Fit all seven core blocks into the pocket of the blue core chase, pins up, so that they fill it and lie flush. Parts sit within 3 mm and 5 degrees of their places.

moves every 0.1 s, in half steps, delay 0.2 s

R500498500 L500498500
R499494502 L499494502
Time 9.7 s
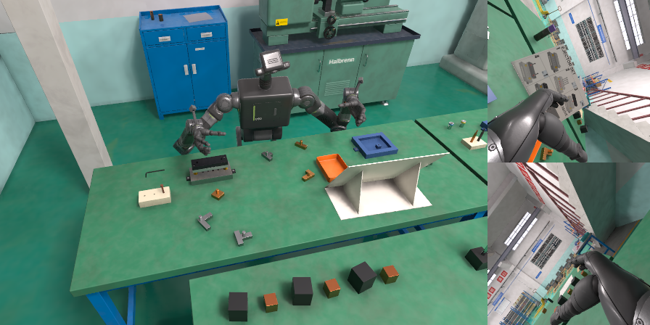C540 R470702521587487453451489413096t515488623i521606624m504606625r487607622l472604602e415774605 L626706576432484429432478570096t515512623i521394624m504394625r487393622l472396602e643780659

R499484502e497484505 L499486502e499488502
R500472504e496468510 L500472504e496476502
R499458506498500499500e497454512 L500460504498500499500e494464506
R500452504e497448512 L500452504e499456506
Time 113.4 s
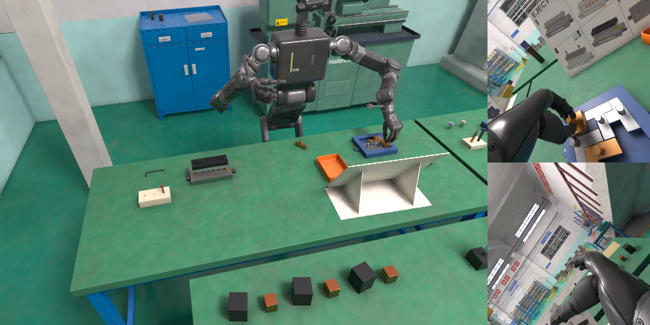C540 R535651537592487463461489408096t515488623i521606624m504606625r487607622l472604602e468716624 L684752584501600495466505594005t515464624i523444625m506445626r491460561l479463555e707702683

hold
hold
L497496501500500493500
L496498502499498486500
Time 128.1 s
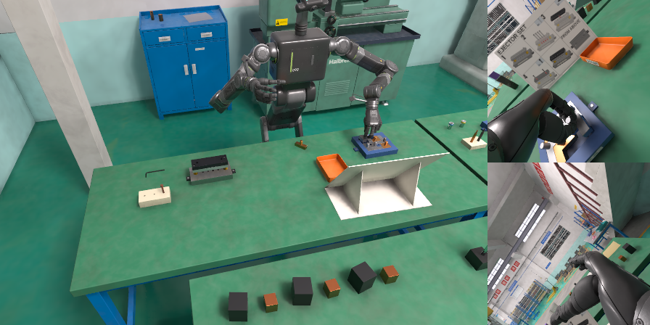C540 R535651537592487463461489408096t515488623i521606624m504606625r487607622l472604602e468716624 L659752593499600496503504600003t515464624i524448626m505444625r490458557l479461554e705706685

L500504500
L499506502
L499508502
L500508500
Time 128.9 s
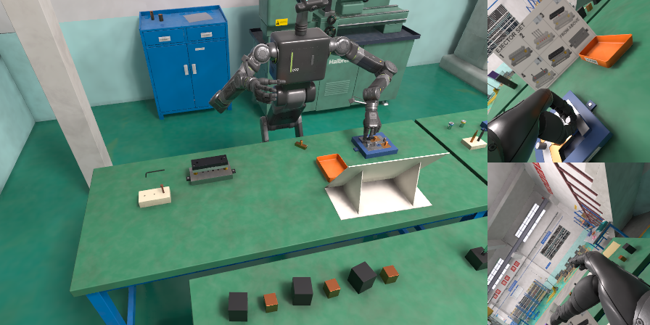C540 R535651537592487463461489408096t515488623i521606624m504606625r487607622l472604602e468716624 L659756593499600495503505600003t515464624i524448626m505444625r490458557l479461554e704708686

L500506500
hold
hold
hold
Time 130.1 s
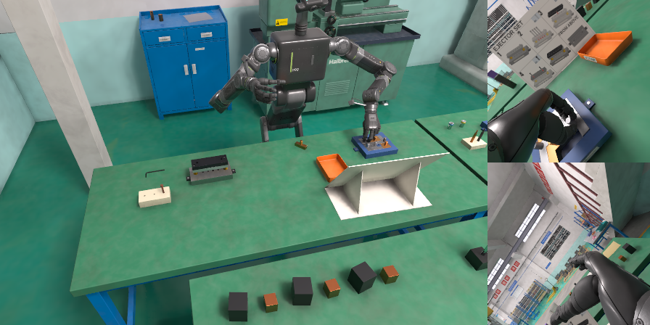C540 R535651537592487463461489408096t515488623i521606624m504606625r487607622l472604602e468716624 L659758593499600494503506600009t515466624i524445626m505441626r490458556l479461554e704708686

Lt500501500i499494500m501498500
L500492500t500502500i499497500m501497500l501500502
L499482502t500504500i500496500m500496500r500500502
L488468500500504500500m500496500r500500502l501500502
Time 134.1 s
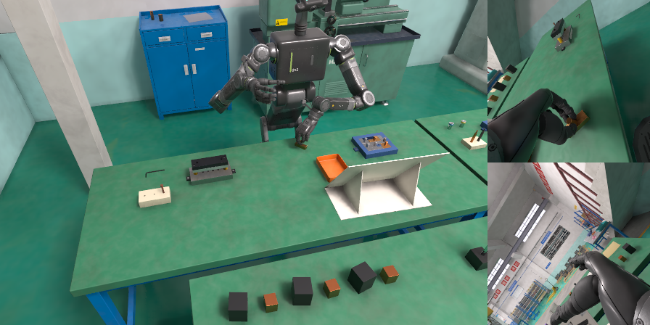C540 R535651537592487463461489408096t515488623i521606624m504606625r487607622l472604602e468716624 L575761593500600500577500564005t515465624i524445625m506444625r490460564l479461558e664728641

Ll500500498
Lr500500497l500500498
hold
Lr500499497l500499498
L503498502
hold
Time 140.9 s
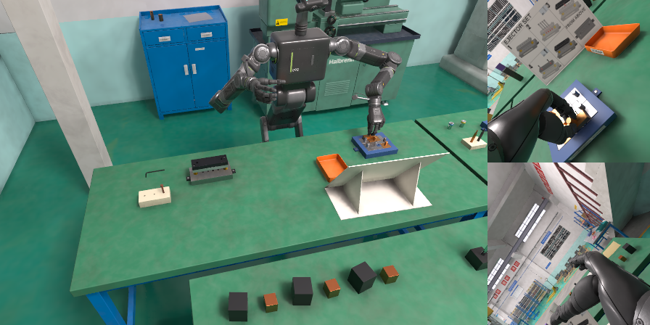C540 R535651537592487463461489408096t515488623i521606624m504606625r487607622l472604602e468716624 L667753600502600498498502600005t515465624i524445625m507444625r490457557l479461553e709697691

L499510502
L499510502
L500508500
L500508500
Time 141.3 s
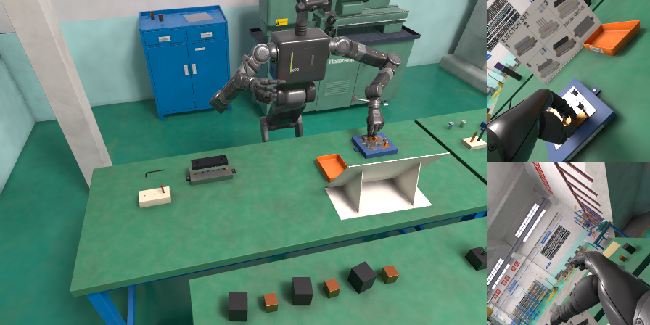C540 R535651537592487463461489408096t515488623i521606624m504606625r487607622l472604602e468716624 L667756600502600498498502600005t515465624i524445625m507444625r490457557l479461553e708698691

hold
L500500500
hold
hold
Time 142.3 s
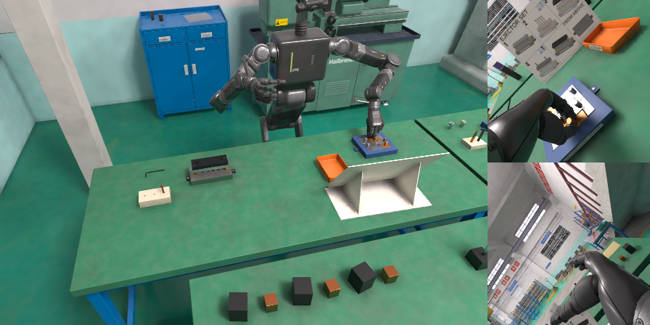C540 R535651537592487463461489408096t515488623i521606624m504606625r487607622l472604602e468716624 L667757600502600498498502600010t515467624i524443626m507442626r490457557l478460553e708698691

Lt500504499i500494499m500494499r500501502l500500502
Lt500503500m500496499r500503504l501502503
Lt500501500r500502506
L500494500t500503500i500495500m500496500r500501504l501501503
L500482500t500508500i500491500m500491500
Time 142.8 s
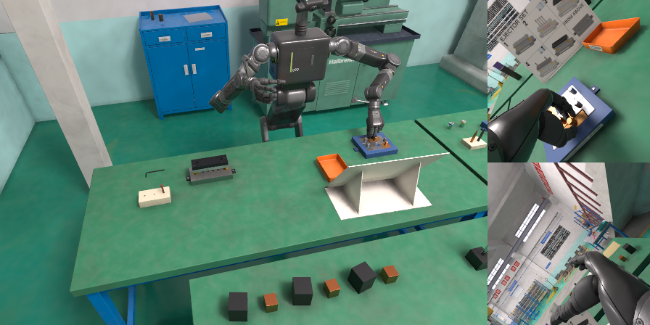C540 R535651537592487463461489408096t515488623i521606624m504606625r487607622l472604602e468716624 L667757600502600498498502600018t515470624i524437625m507437625r490459560l479462556e708698691

L502462501498500499500t500513500i500487500m500487500r500500502
L507438504497500498500r500500502l500499501
L519422511492500490500r500500502
L537412520483500482500r500500502l500499501
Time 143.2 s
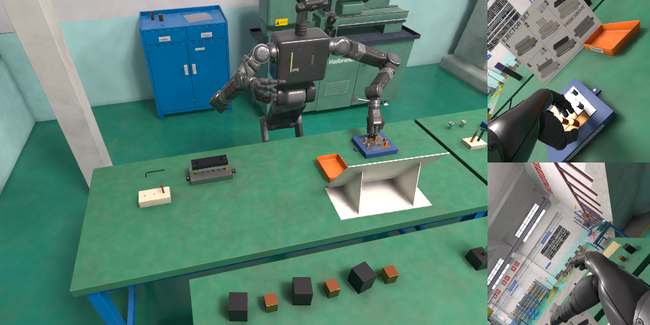C540 R535651537592487463461489408096t515488623i521606624m504606625r487607622l472604602e468716624 L667752600503600497498503600039t515480624i524426625m507426625r490460563l479462558e709695692

L557410530472498473500l500500501
L573412538463498465500l500500501
L578426541458500461500e489334561
L578448541461502460500e479374557
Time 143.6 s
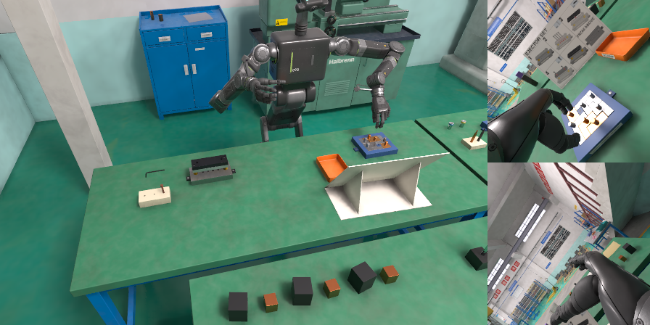C540 R535651537592487463461489408096t515488623i521606624m504606625r487607622l472604602e468716624 L676735604516597483498518598045t515483624i524423625m507423625r490460566l479461559e712671701

L577466540462502463500e475428553
L572486535464500466500
L561496530468500471500
L546502521477500476500
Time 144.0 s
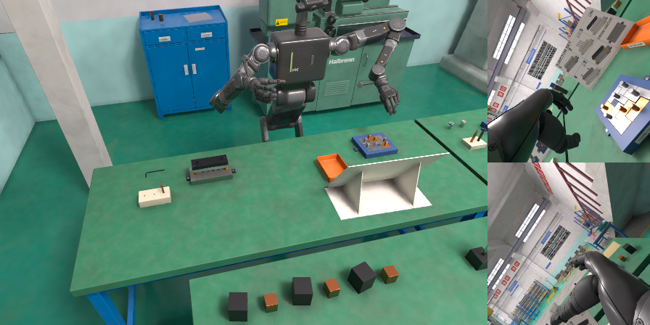C540 R535651538592486463461489408096t515488623i521606624m504606625r487607622l472604602e468716624 L693725611540582458507543590046t515484624i524423625m507423625r490460566l479461559e708653711

L526502511486500484500
L512500503493500493500
hold
hold
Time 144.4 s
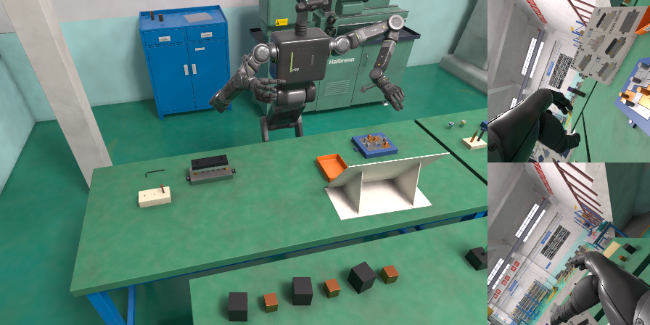C540 R535651538592487463461489408096t515488623i521606624m504606625r487607622l472604602e468716624 L701725614550569447513554583046t515484624i524423625m507423625r490460566l479461559e708652713

hold
hold
hold
hold
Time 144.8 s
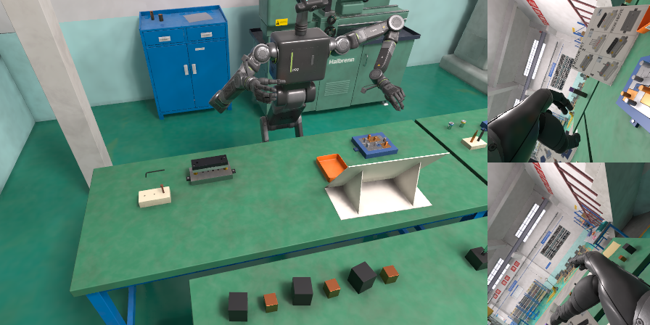C540 R535651538592487463461489408096t515488623i521606624m504606625r487607622l472604602e468716624 L701725614550569447513554583046t515484624i524423625m507423625r490460566l479461559e708652713

hold
hold
hold
hold
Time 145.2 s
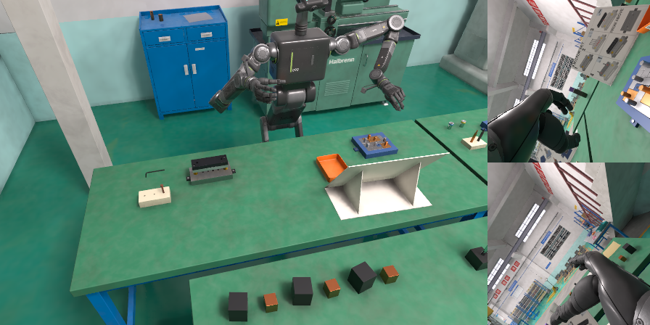C540 R535651538592487463461489408096t515488623i521606624m504606625r487607622l472604602e468716624 L701725614550569447513554583046t515484624i524423625m507423625r490460566l479461559e708652713

hold
hold
hold
hold
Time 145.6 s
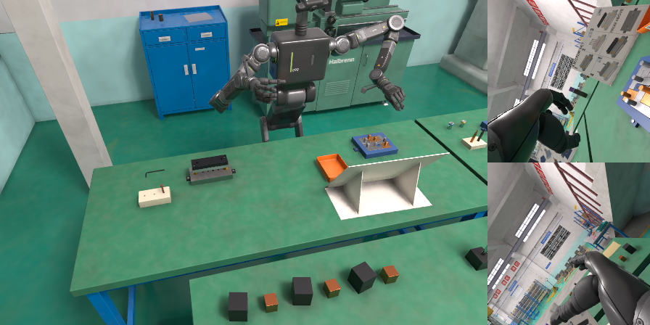C540 R535651538592487463461489408096t515488623i521606624m504606625r487607622l472604602e468716624 L701725614550569447513554583046t515484624i524423625m507423625r490460566l479461559e708652713

done
